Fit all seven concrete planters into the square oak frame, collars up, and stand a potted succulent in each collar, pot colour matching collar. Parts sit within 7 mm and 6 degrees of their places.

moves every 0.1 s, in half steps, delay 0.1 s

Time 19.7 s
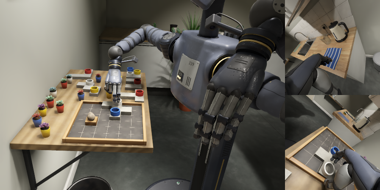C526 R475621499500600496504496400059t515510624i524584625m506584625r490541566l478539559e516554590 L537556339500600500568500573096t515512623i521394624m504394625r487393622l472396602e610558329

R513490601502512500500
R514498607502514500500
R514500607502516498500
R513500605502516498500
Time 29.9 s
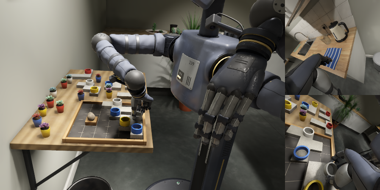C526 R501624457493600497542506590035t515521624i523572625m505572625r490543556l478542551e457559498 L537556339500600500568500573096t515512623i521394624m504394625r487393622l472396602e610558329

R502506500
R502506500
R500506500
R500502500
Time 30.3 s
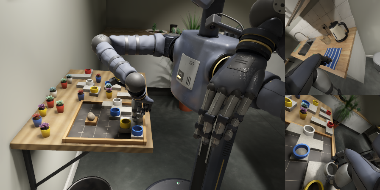C526 R501627457494600497542506591035t515521624i523572625m505572625r490543556l478542551e457560498 L537556339500600500568500573096t515512623i521394624m504394625r487393622l472396602e610558329

hold
hold
R500500500500500500500t502525493i499487497m500490497
Rt500504500i500498500m500498500
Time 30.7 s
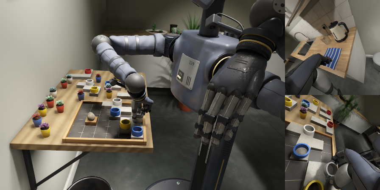C526 R501627457494600497542505591036t515521624i523572625m505572625r490543556l478542551e457561497 L537556339500600500568500573096t515512623i521394624m504394625r487393622l472396602e610558329

R502500500t500499500i500501500m500501500
Rt500498500i500503500m500503500
Rt500498499i500504500m500504500
Rt500493499i500506500m500506500r500499501l500499501
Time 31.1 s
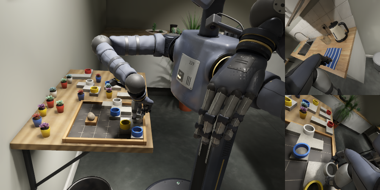C526 R501627456494600497542505591041t515518624i523575625m505574625r490543556l478542551e457561497 L537556340500600500568500573096t515512623i521394624m504394625r487393622l472396602e610558329

R500498502t500496500i500504500m501504500r500498504l500500503
R499482508t500492500i500509500m501509500r500499503l501498505
R497462516i500505500m501506500r500499507l500499503e499470516
R490460541500506500500t500496500l501498504e496468549
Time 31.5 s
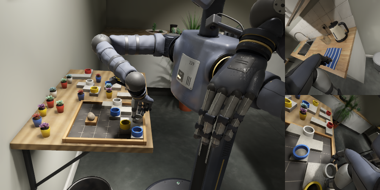C526 R501624458494600497542506591056t515511624i523582625m506582625r490541560l478540555e457560498 L537556339500600500568500573096t515512623i521394624m504394625r487393622l472396602e610558329

R480468572502514500500e496474589
R468480591502522500500r500500502l501499503e503486618
R461492598500526498500r500500502e514490635
R459500600502530498500l500500502
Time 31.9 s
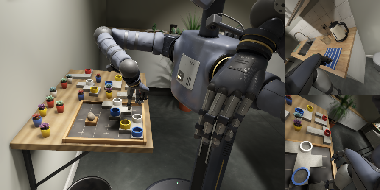C526 R494618476494600498555505583060t515509624i523584625m506584625r490540565l479539559e457554524 L537556340500600500568500573096t515512623i521394624m504394625r487393622l472396602e610558329

R459500598502532498500t500501500
R463500598502532498500
R467500601502532498500
R475500605502532498500
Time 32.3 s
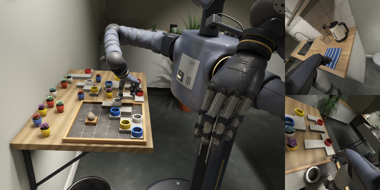C526 R485618498496600500574504568060t515509624i523584625m506584625r490541566l478539560e468555554 L537556339500600500568500573096t515512623i521394624m504394625r487393622l472396602e610558329

R483500606500532498500
R493500605500532500500
R505498604502534500500
R517498603502534498500
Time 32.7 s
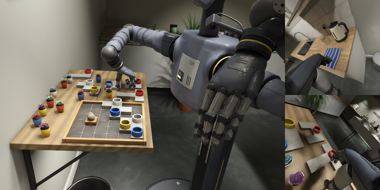C526 R484618522497600500588503547060t515509624i523584625m506584625r490541566l478539560e491557578 L537556340500600500568500573096t515512623i521394624m504394625r487393622l472396602e610558329

R525500602500532498500
R533500601500530498500e631520555
R541500599502530498500e630520541
R543500597502532498500e627508529
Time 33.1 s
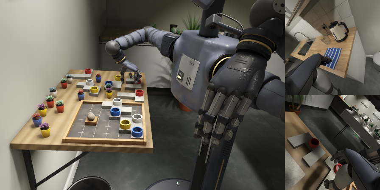C526 R490618544499600500597501525060t515509624i523584625m506584625r490541566l478539560e519562591 L537556340500600500568500573096t515512623i521394624m504394625r487393622l472396602e610558329

R543500597500532498500e616482516
R539504595500526498500e597460505 Le502500502
R530506588502520500500e570448498
R518512569502512500500e542454496
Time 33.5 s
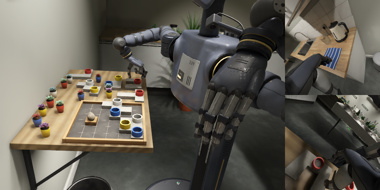C526 R498619563500600499600500506060t515509624i523584625m506584625r490541566l478539560e538557593 L537556340500600500568500573096t515512623i521394624m504394625r487393622l472396602e610558329

R508520543e514464497
R502516522e500480498
hold
hold
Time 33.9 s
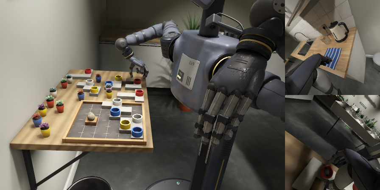C526 R500622571500600500600500502060t515509624i523584625m506584625r490541566l478539560e543549592 L537556340500600500568500573096t515512623i521394624m504394625r487393622l472396602e610558329

hold
hold
hold
R498500498
hold
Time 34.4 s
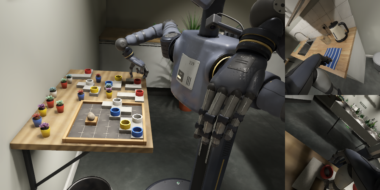C526 R500622571500600500600500503060t515509624i523584625m506584625r490541566l478539560e543550592 L537556340500600500568500573096t515512623i521394624m504394625r487393622l472396602e610558329

hold
R500516500t500503500i500497500m500498500e490490499
R502534498t500506500i500495500m500495500e484482499
R502534498i500495500e482490500
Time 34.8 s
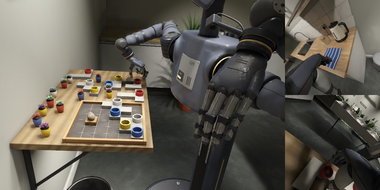C526 R499623571500600500600500503059t515510624i523583625m506584625r490541566l478539560e542549592 L537556340500600500568500573096t515512623i521394624m504394625r487393622l472396602e610558329

R500526500t500505500i500495500m500495500
R500514500t500504500i500495500m500495500
Rt500504500i500495500m500495500
Rt500504500i500495500m500495500
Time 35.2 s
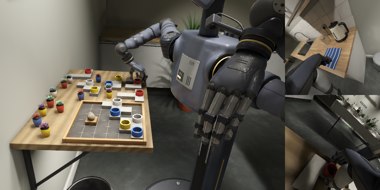C526 R500629571500600500600500503044t515517624i523576625m506576625r490541566l478539560e539548592 L537556340500600500568500573096t515512623i521394624m504394625r487393622l472396602e610558329

Ri500495500m500495500
Rt500499500i500495500m500495500
Rt500501500i500499500m500499500
Rt501516497i499493498m500494498r500500498l501500498
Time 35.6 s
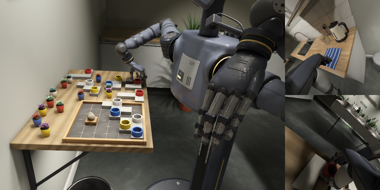C526 R500629571500600500600500503040t515517624i524572626m506572625r490541566l478539560e539548592 L537556340500600500568500573096t515512623i521394624m504394625r487393622l472396602e610558329

Rt503532491i499486496m500487495r500500497
R498496500t504541485i498481494m499482493l501500497
R500478498t504539486r500500497l501500497
R501456492t504540486i497479494m499480493r500500497
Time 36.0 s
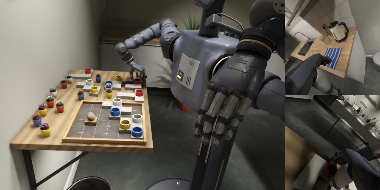C526 R499629571500600500600500503036t515520624i524571625m506572625r490540564l479539558e539548592 L537556340500600500568500573096t515512623i521394624m504394625r487393622l472396602e610558329

R502434474l501501498e512486497
R500422454t504540485r500500497l500500498e499470494
R500434428e482472496
R500456408r500501497l500500498
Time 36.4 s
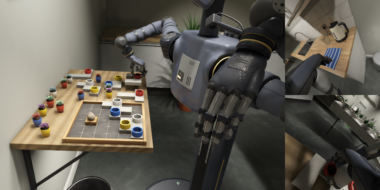C526 R499615563500600500600500503036t515520624i523571625m505571625r490540560l479539554e539543591 L537556340500600500568500573096t515512623i521394624m504394625r487393622l472396602e610558329

R499478400
R499490398
R501496396498502502500r500501498l500501499
R501500394
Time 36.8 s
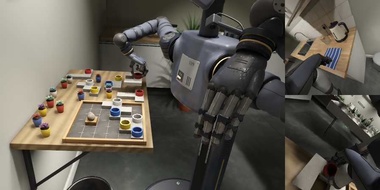C526 R500611541500600501600500503036t515520624i523571625m505571625r490541558l479540553e525548591 L537556340500600500568500573096t515512623i521394624m504394625r487393622l472396602e610558329

R500500392
R498498392t503540485r499501499l500501499
R499498394
R499498394498500502500e384552438
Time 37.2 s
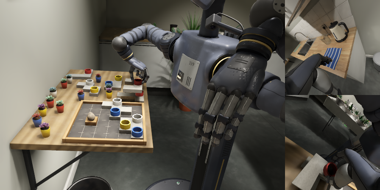C526 R500611518499600500600501502036t515520624i523571625m505571625r490542556l478541551e500561584 L537556340500600500568500573096t515512623i521394624m504394625r487393622l472396602e610558329

R499498394
R499498394
R499504400
R500508412
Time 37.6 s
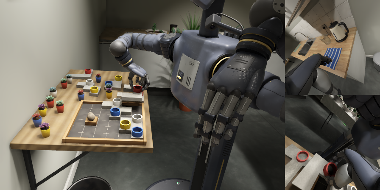C526 R500611498499600500600501502036t515520624i523571625m505571625r489543556l478541551e482569570 L537556340500600500568500573096t515512623i521394624m504394625r487393622l472396602e610558329

R500512434
R500514460
R500510482
hold
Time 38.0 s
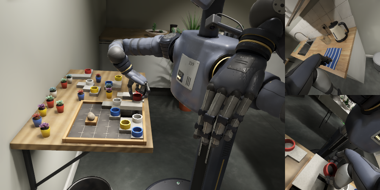C526 R500614482499600500600501502036t515520624i523571625m505571625r489543556l478541551e471576555 L537556339500600500568500573096t515512623i521394624m504394625r487393622l472396602e610558329

hold
R502496500500500502500
R502496500
Rt502540485
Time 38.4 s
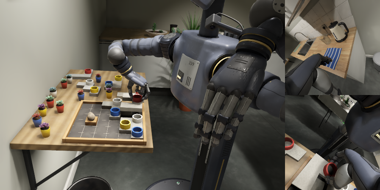C526 R500615482498600500600502502036t515520624i523571625m505571625r489543556l478541551e471576554 L537556340500600500568500573096t515512623i521394624m504394625r487393622l472396602e610558329

hold
hold
hold
R500496502
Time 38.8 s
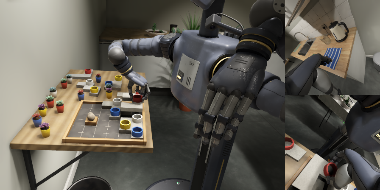C526 R500615482498600500600502502036t514520624i523571625m505571625r489543556l478541551e471576555 L537556340500600500568500573096t515512623i521394624m504394625r487393622l472396602e610558329

hold
hold
hold
R502504498500498500500
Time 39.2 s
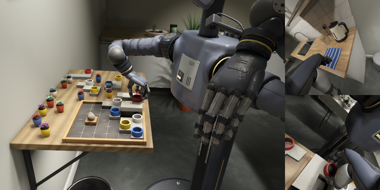C526 R500615482498600500600502502036t514520624i523571625m505571625r489543556l478541551e471576555 L537556340500600500568500573096t515512623i521394624m504394625r487393622l472396602e610558329

R502510496
R500516498500498502500
R500520500
R502518500
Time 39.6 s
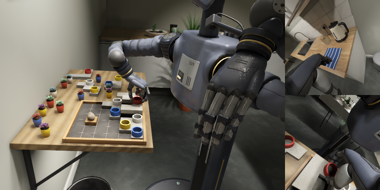C526 R500618482498600500600502504036t514520624i523571625m505571625r489543556l478541551e471577554 L537556339500600500568500573096t515512623i521394624m504394625r487393622l472396602e610558329

R500512500
R500504500
hold
hold
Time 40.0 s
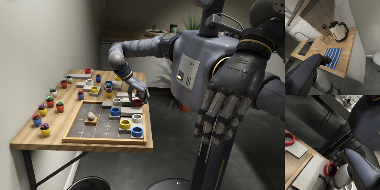C526 R500621482498600500600502504036t514520624i523571625m505571625r489543556l478541551e471579554 L537556340500600500568500573096t515512623i521394624m504394625r487393622l472396602e610558329

hold
R500498500
R500500500498500498500
R500504500
R500508500
R502508500
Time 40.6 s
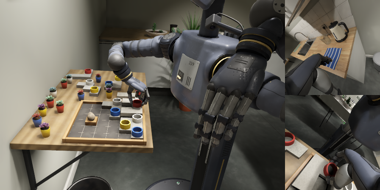C526 R500622482499600499600501504036t514520624i523571625m505571625r489543556l478541551e472579555 L537556340500600500568500573096t515512623i521394624m504394625r487393622l472396602e610558329

R502508500
R500508500
R500508500
R500508500t505540485m500481492
